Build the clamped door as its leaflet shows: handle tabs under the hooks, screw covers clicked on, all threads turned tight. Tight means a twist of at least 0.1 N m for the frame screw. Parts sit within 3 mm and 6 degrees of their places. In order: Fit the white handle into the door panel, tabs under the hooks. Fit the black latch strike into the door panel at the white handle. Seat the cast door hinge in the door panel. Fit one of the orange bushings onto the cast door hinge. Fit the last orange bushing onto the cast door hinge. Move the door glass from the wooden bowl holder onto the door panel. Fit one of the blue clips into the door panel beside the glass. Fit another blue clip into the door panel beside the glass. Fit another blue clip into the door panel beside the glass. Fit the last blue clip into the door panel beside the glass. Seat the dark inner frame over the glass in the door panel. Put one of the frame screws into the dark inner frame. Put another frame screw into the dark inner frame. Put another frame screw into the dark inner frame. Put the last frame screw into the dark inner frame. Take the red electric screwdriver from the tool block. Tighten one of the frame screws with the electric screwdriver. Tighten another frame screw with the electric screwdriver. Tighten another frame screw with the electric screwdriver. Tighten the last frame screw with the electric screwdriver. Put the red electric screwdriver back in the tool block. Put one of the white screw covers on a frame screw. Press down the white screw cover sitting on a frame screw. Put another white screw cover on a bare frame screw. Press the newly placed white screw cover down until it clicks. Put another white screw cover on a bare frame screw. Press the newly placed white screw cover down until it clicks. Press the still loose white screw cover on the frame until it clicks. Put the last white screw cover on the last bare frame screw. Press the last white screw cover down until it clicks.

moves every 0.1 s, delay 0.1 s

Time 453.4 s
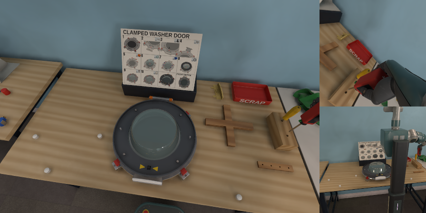C555 R656637335509600502499499600033t530523624i520573626m502570625r488565621l473588610e620572236

R499502495500498500500
R499501496501498500500
R498502496
R498502495500498499500e500500501
R498502495e500500502
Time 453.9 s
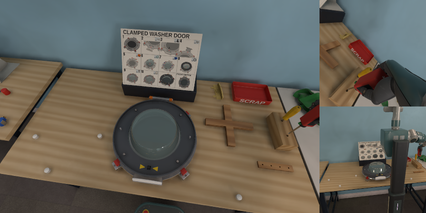C555 R656639333509600502496498600033t530523624i520573626m502570625r488565621l473588610e620572235

R499502497500499500500e499502504
R498503498
R498503499t496527491m501491497
R498503499
R498503499
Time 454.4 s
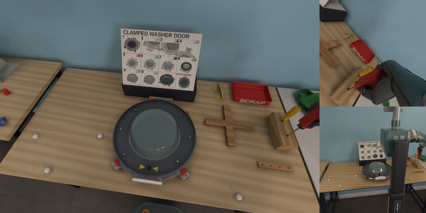C555 R656642332509600502495498600033t530523624i520573626m502570625r488565621l473588610e620572235

R498503498
R498503498
R499502499
R498500499
hold
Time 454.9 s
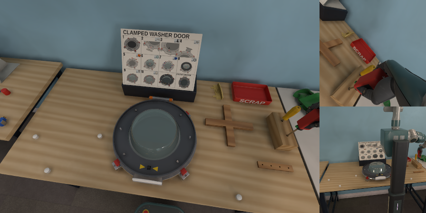C555 R656645332509600502495498600033t530523624i520573626m502570625r488565621l473588610e619573236

hold
hold
R498503499
R499509499
R498517499500499500500
R498526497
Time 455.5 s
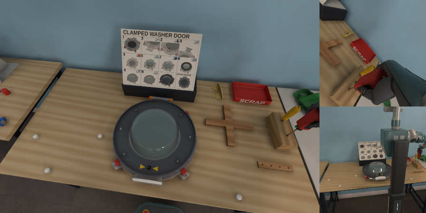C555 R657645333509600503495498600033t530523623i520573626m502570625r488565621l473588610e619574237

R498534497t489528492m502491498
R500529500
R499509499
R496498497t495530491
Rt499530490i500482495m501489496
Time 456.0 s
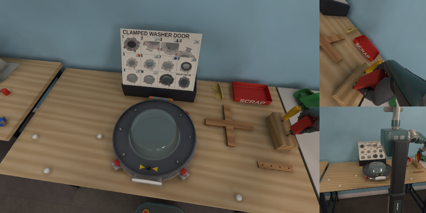C555 R656657332509600502494498600036t524522624i520572626m503572626r488565621l473588610e616581239

hold
R499500499t500523494i500486497m501491498
Rt499508499i500495500m500497500
Rt498500500i500501500m500501500r500501500
Rt498499500i500501500m500502500r500502500
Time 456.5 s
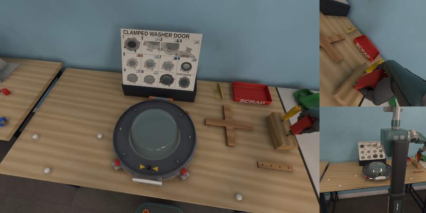C555 R657657332509600502494498600036t525521624i520573626m503572626r488565621l473588610e616581240

Rt498499500i500502500m500502500r500503500l500502499
R498496498t499498500i500502500m500502500r500503500l500503499
Rt498495500i500505500m500505500r500507500l500507498
Rt495490500i500509499m501510499r500515500l499512495
Rt494490500i501509499m501510499r500516500l499510496
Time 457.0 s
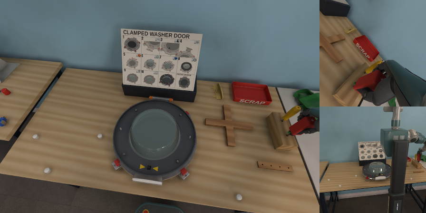C555 R657656332509600502494498600043t523518625i520576626m503576626r488569621l473590609e617580240

Rt494493500r500512500l499507497
Rl500502499
R498498499l500499500
R498495499t499500500l500498501
R498490499l500497501
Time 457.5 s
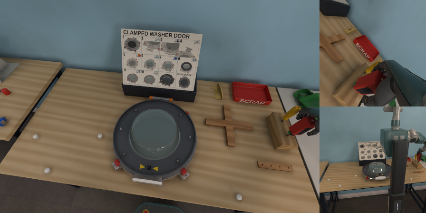C555 R657657332509600502494498600063t516508625i521585625m504586625r488586622l472599605e617580240

R498483499l500496502
R498476499
R498470499l500498501
R498466499l501496502
R498468499
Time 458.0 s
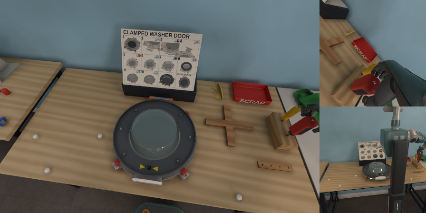C555 R657647332509600502494498600062t516508625i521585625m504586625r488586622l472595607e619575237

R498472499l500495502
R498480499l500496501
R498487499l500497501
R498494499l500499500
R498497499
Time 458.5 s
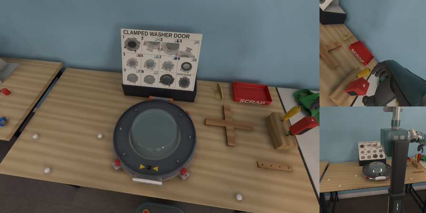C555 R657635332509600502494498600062t515508625i521585625m504586625r488586622l473589609e620570234

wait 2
Rt500499500i500501500
Rt499495500i501506501m500503500r500494499l500498500
Rt499488500i502513501m501510501r500473489l502481501
Rt500483499i502514500m502516501r501456466l506458487
Rt500485498i502513498m502517500r502463450l507453464
